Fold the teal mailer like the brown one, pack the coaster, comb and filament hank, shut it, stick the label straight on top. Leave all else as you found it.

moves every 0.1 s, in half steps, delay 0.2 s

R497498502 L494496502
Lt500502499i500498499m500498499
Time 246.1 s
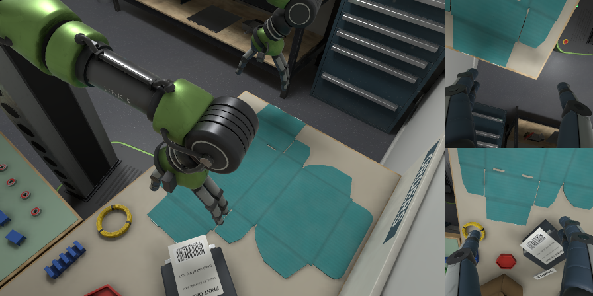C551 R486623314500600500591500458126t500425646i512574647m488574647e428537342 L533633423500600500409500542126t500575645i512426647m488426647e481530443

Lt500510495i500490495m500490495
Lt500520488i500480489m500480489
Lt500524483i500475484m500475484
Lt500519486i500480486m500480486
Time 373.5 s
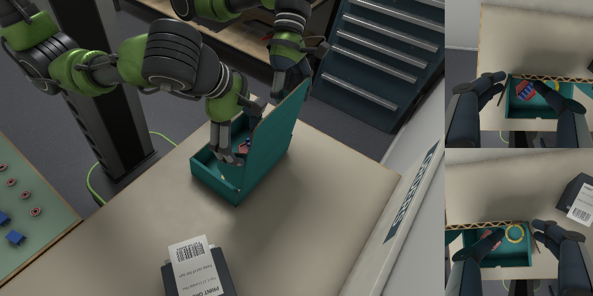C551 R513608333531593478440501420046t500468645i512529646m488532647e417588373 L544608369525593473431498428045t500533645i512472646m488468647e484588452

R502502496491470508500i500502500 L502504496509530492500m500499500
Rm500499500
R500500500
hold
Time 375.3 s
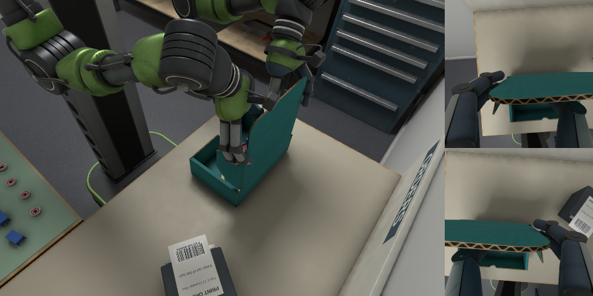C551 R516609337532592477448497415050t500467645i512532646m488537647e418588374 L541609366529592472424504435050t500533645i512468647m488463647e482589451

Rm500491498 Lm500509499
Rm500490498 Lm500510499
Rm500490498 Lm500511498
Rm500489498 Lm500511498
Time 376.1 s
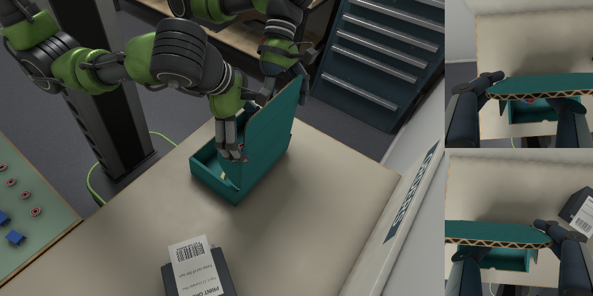C551 R515610338535590475448496415049t500467645i512532646m488535646e415589375 L540610367531590470425504435049t500533645i512468647m488465647e480590453

Rm500488498 Lm500512498
Rm500488498 Lm500512498
Rm500488498 Lm500513498
hold
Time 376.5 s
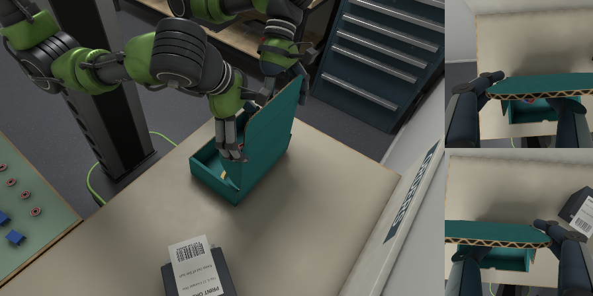C551 R515610338535590475448496415048t500467645i512532646m488534647e415589375 L540610367531590470425504435048t500533645i512468647m488466647e480590453

Rm500488498
Rm500487498
Lm500512498
hold
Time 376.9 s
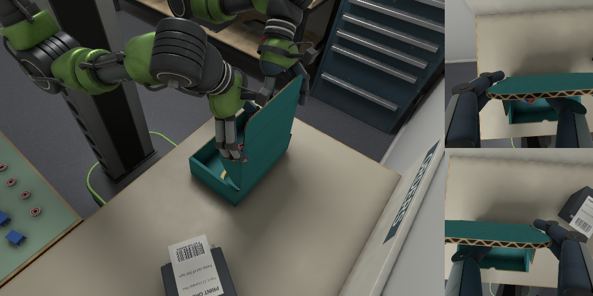C551 R515610338535590475448496415048t500467645i512532646m488533647e415589375 L540610367531590470425504435048t500533645i512468647m488467647e480590453

L497498499
Lm500513498
R499498506 L496498501
R487504516492498488500 L482504512490502492500
R468510531484496475500 L465510527478504481500
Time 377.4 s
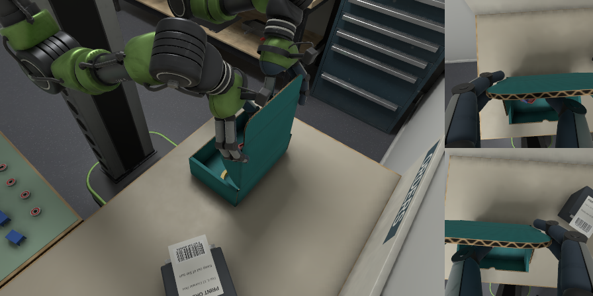C551 R515610338535590475448496415048t500467645i512532646m488532647e415589375 L540610367531590470425504435048t500533645i512468647m488468647e480590453

R452516543479494464500 L450516540468506473500
R445520548476492456500 L442520547461508470500
R447526547477490453500 L444526546459510470500
R449532543477490453500 L449532543458510468500m500511497
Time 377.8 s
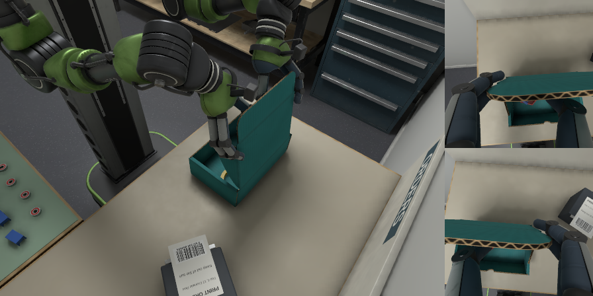C551 R512611340543585470448496414048t500467645i512532646m488532647e406592381 L537611370537585462424504435047t500533645i512468647m488469647e473592461

R451538539475488454500m500487497 L453538541458512468500
R453544538475488454500 L456544538459512467500
R456550536473488455500 L458550537459512467500
R460556534473490455500m500488498 L461556535461510466500m500511498
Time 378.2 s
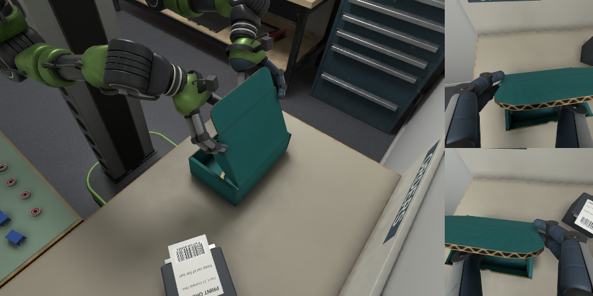C551 R503615348566564462453496412047t500467645i512532646m488532646e380594394 L528615377548564440421504439047t500533645i512468647m488468646e452594482

R462560530471492457500 L463562531463508465500
R467566526470496458500 L468568528463504462500m500511499
R472572523468498459500 L472572523465502461500
R477576520466500460500 L477576520465500461500
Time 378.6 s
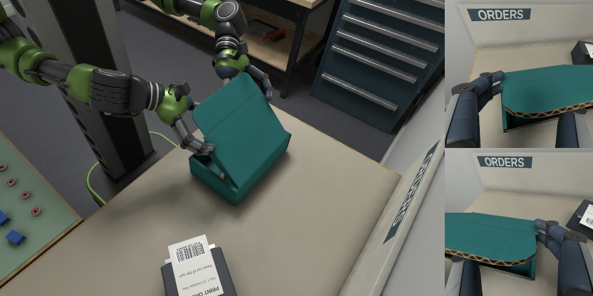C551 R498622352580543459457494410047t500467645i512532646m488531646e370592400 L523622382554544428418506443047t500533645i512468647m488468646e443592489

R483560511473500470500 L484560515473500470500m500511499
R489538505m500489498 L492538510
R488514496m500490499 L503514512
R482502488498500497500 L510502519
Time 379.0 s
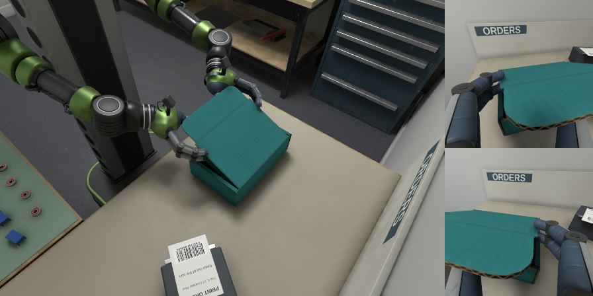C551 R494632355587518454455488411047t500467645i512532646m488531646e366591402 L519632385560518422420512442047t500533645i512468647m488468647e440590492

R474496481m500492499 L513496527m500508498
R471494478m500494499 L516494532
R476494482m500499500 L512494526m500502499
Rm500507501 Lm500493501
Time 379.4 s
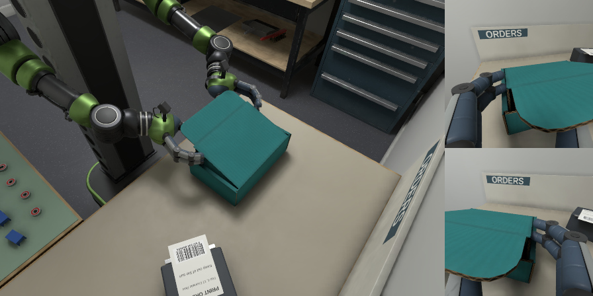C551 R492634353587514453455487412044t500467645i512532646m488525646e366591403 L521634387560514421420513441044t500533645i512468647m488475646e439590491

Rm500509501 Lm500491502
Rm500508501
hold
Lm500498500
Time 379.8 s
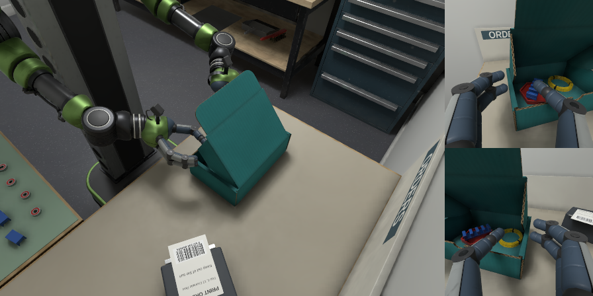C551 R489633351587513453455487412046t500467645i512532646m488529646e365590405 L522633390560513421420513441046t500533645i512468647m488471646e437590490

hold
hold
hold
R501500502
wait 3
